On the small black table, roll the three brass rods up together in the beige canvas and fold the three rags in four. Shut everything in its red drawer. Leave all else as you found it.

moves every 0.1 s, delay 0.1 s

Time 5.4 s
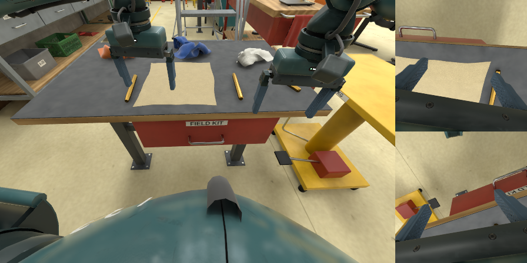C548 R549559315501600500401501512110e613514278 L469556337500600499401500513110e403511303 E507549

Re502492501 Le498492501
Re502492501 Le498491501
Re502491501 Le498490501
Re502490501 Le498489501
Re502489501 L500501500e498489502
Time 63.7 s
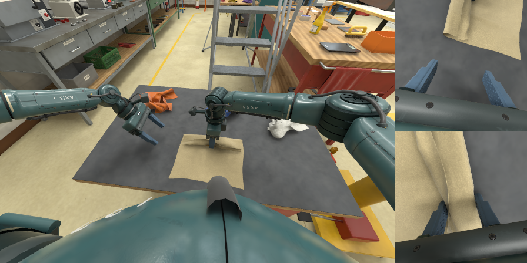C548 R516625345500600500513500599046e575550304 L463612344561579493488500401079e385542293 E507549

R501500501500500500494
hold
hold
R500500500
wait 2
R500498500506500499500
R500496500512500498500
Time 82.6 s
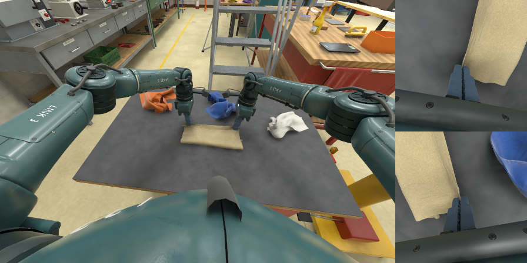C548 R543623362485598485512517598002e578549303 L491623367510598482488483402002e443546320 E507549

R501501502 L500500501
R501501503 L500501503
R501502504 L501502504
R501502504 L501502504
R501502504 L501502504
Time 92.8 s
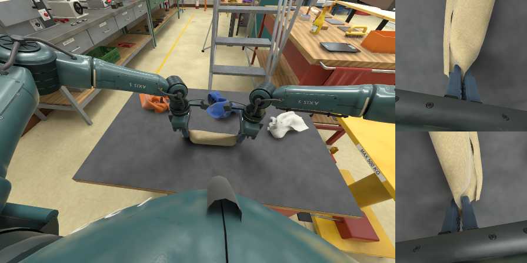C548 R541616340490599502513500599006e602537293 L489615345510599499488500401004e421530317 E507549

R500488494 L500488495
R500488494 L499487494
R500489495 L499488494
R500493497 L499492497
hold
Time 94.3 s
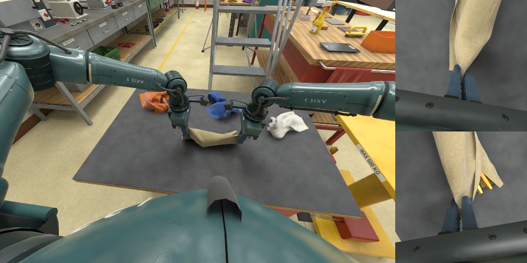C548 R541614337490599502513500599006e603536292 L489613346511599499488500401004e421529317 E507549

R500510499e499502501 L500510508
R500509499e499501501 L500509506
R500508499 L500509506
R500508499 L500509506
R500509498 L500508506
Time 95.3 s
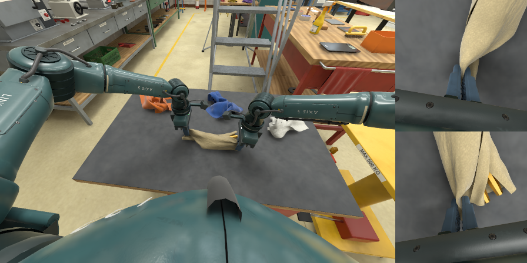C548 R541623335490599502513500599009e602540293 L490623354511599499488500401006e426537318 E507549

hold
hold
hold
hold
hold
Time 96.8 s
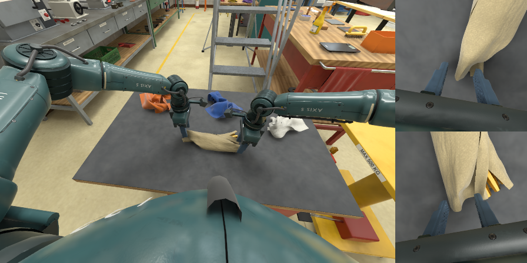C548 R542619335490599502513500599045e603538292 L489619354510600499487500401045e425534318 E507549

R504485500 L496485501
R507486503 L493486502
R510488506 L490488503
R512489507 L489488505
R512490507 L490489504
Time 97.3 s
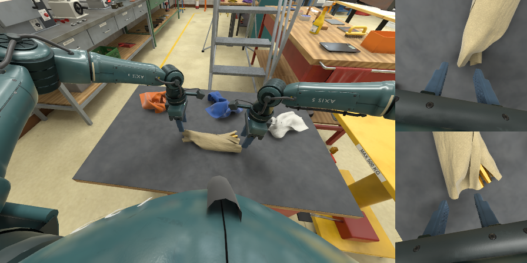C548 R546611337490599502513500599045e607534289 L485611355510599499487500401045e420530316 E507549

R508494504 L494494502
hold
R500500500
hold
L501501500500500499495
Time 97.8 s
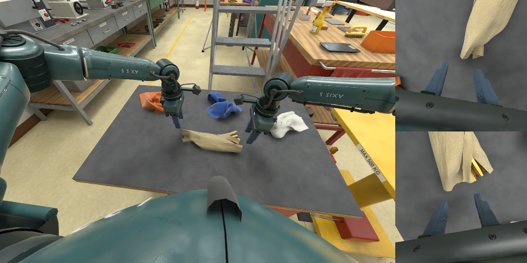C548 R548609338490599502513500599045e607533289 L483609356510600499487500401045e419529316 E507549

L506507499
L512514498500500500500
R500500500 L516518497e515507505
L514517498e516505505
L509516499e510507503
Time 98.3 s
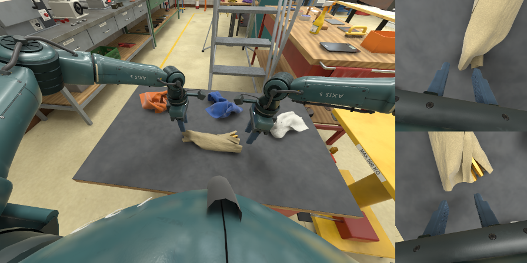C548 R548609338490599502513500599045e607533289 L488615355510599499487500401040e423532317 E507549

L503514499e505509502
L500513500e502508501
L500513500e503506501
L501513500
L500513500
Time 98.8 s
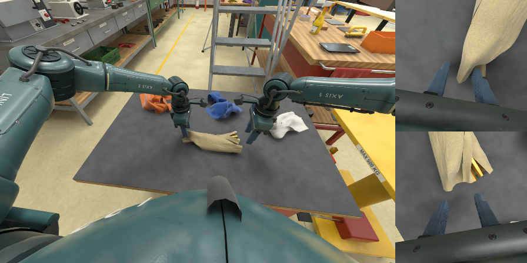C548 R548609338490599502513500599045e607534289 L489623355510599499488500401040e427537319 E507549

L500508500
hold
hold
L500499500500500500460
hold
hold
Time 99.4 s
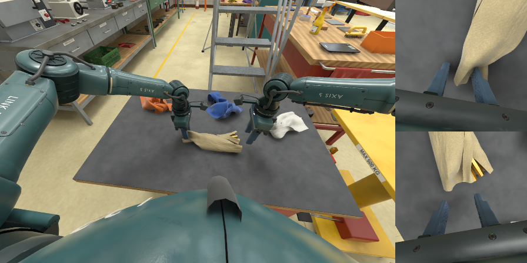C548 R548609338490599502513500599045e607534289 L489625355510599499488500401038e427538319 E507549

hold
hold
hold
hold
hold
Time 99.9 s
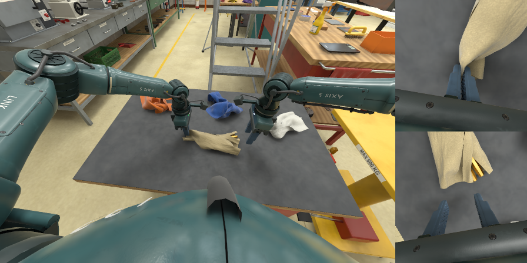C548 R548609338490599502513500599045e607534289 L489625355511599499488500401004e427537319 E507549

L500502500
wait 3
L499497498
L497492497
L497489497
L498488496
L497488496
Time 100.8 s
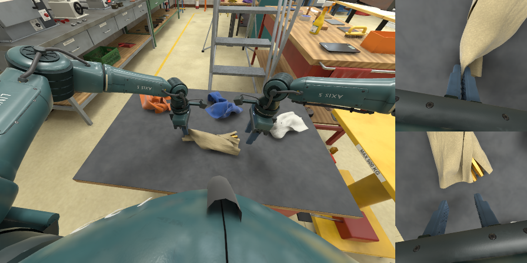C548 R548609338490599502513500599045e607534289 L489622354510599499488500401004e425536318 E507549

L497489496
L498489496
L497489496
L494491497
L491495497
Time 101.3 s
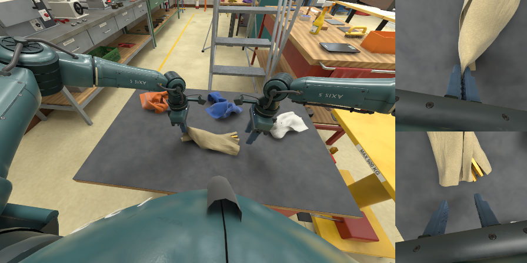C548 R548609338490599502513500599045e607534289 L487616352510599499487500401004e422532317 E507549

L489496497
L489496496
L489495496
L489495496
L489496496
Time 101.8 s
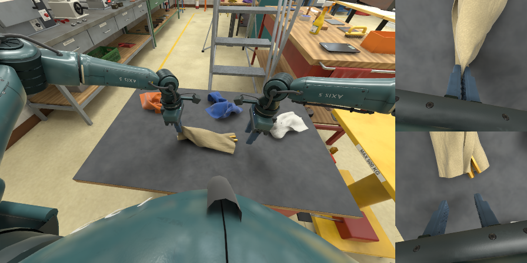C548 R548609338490599502513500599045e607534289 L482613350510599499487500401004e416530315 E507549

L489496497
L490495497
L490495496
L489496496
L489496496
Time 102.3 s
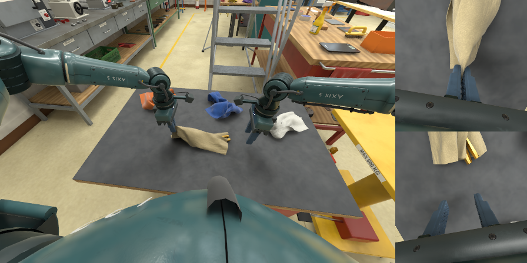C548 R548609338490599502513500599045e607534289 L476611348510599499487500401004e409528312 E507549

L490495496
L490495497
L494497498
hold
hold
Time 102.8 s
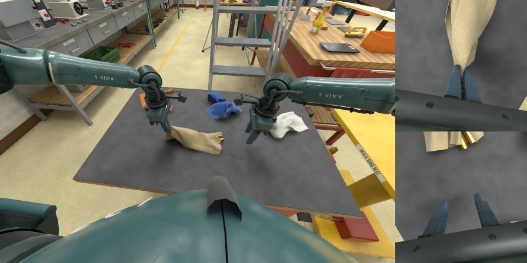C548 R548609338490599502513500599045e607534289 L471609346510599499487500401004e406527310 E507549

hold
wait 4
L500504496
L500508492
L500509490
L500509490
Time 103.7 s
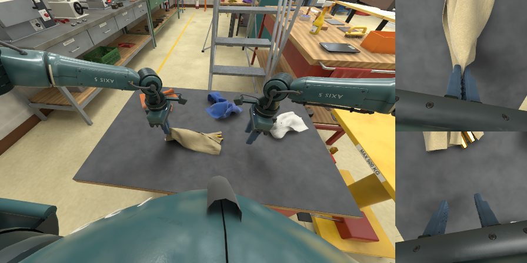C548 R548609338490599502513500599045e607534289 L471611344510599499487500401004e406528310 E507549

L501510490e500501500
L501510491e500501500
L501509491e500501500
L501509490
L501508490
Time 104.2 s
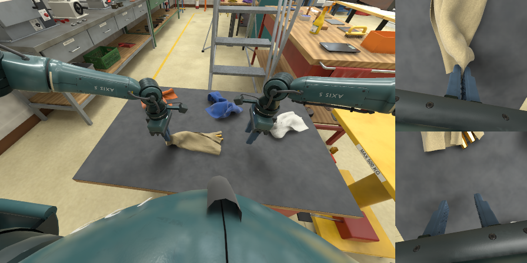C548 R548609338490599502513500599045e607533289 L472616339510599499487500401004e405528310 E507549

L501508491
L501508491
L501509490
L501509491
L501508491
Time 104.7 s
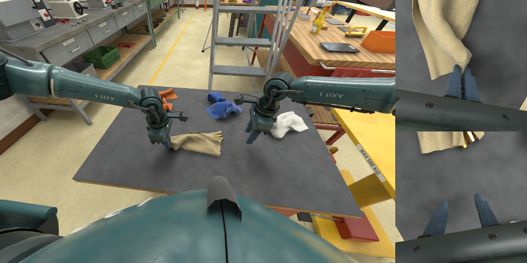C548 R548609338490599502513500599045e607533289 L472621333510599499488500401004e405530310 E507549

L501508491
L501508491500500500531
L501505494
hold
L500500500
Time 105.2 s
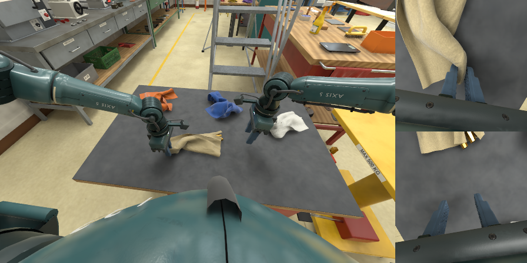C548 R548609338490599502513500599045e607533289 L473624330510599499488500401023e405532310 E507549

hold
hold
R499500500500499500490
R495500502
R491500504
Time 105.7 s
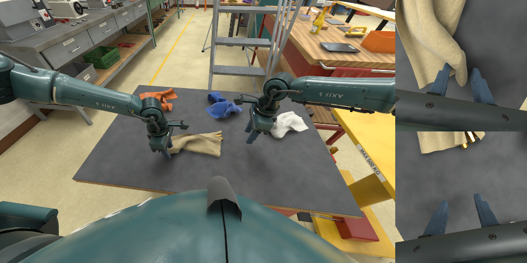C548 R547609338490599502512500599036e607533289 L473624330510599499488500401035e405532310 E507549

R489501504
R489501504 L500499500
R489501504 L499494500
R489501504 L498487500
R489501504 L498484500
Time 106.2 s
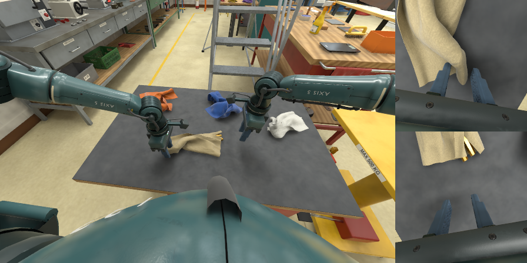C548 R542609340490599501512500599035e603534292 L473622330510599499488500401035e405531310 E507549

R489500505 L498484500
R489500505 L499485500
R489501504 L498485502
R489501504 L496487509
R489501505 L494491516
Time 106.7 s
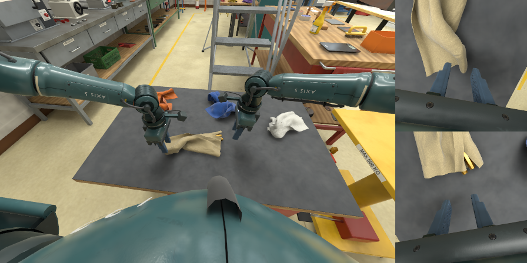C548 R536610343490599501512500599035e597535296 L471613331510599499487500401035e402527307 E507549

R489501504 L493492520e502494500
R489501504e490498505 L493492520e501495500
R489500504 L493492520
R490500504 L493494518
R493501502 L496496511
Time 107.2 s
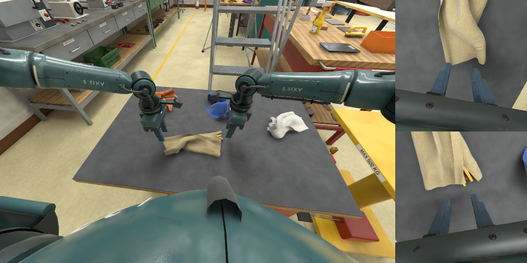C548 R530610345490599502512500599035e592535299 L468610341510599499487500401035e402526307 E507549

R498500501
L500500501
hold
R499501500 L500502500500500500495
R496505500 L500507500
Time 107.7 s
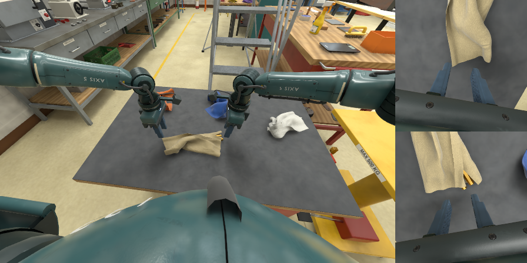C548 R529610346490599502512500599035e591535299 L467609343510599499487500401032e402526307 E507549

R494509501 L501514501
R492511502 L501517502
R492512502 L501517502
R492511501 L501517501
R492511501 L501517501
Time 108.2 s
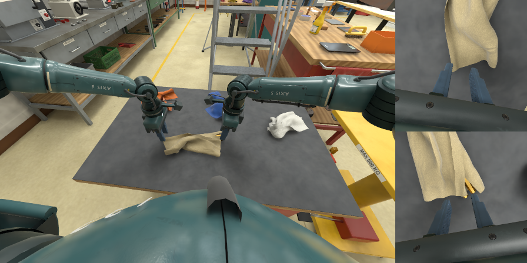C548 R525616346490599501512500599035e587539301 L468617344510599499487500401030e404530309 E507549

R492512501 L501518502
R492511501 L501516502
R495509501 L500512501
R498508500 L500507501
R500507500 L500506500
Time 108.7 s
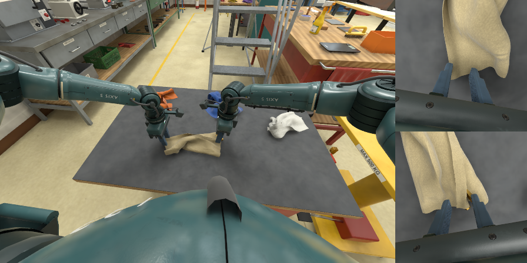C548 R522621347490599501512500599035e583541302 L468625344510599499488500401030e406534310 E507549

R501506500 L500505500
L500503500
R500501501
R500501501499501500494 L500503500500500500493
hold
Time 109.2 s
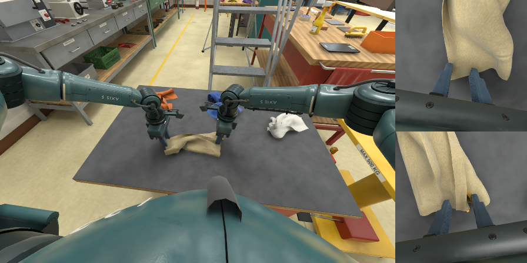C548 R522623347490599501513500599032e583543302 L468626345510599499488501401029e406535311 E507549

R500501500500500500500
hold
hold
hold
R500500500500500500492 L499502499499500500495
hold
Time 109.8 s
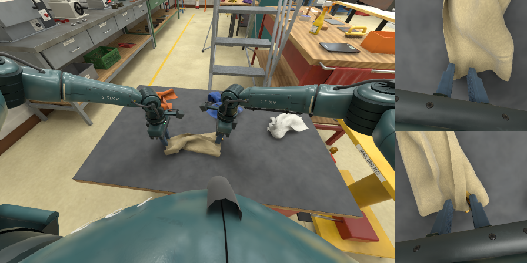C548 R522623347490599502513500599028e583543302 L468626345511599499487501401022e406535311 E507549

hold
hold
R500501500499500500490 L500503499500500500494
R500501500499500500490
hold
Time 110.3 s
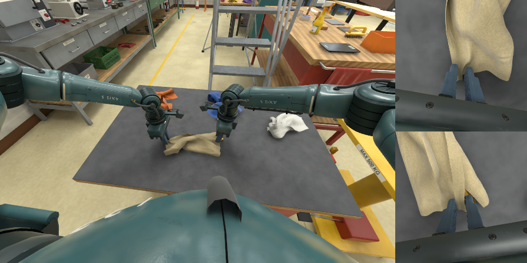C548 R522623347490599501513500599012e583543302 L468626345511599500487501401012e406535311 E507549

hold
R499501500500500500494 L499503498499500500494
R499501500500500500494 L499503498499500500494
hold
hold
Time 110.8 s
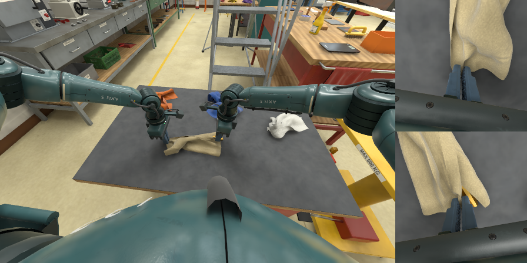C548 R522623347490599501513500599006e583543302 L468626345511599500487501401005e406535311 E507549

hold
R500501501500500500490
hold
hold
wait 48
R500494498 L499495498
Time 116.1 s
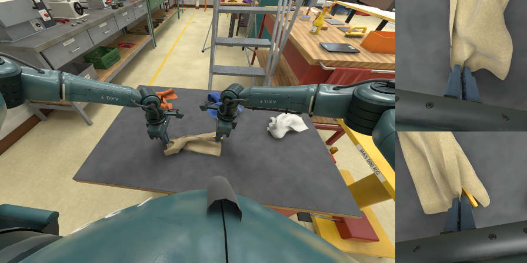C548 R522623347490599501513500599002e583543302 L468626345511599500487501401005e406535311 E507549

R500487497 L500487497e499490499
R500482496 L501481497500500500495
R500482495 L501481497
R500482495 L500481498
R499482496 L500481498
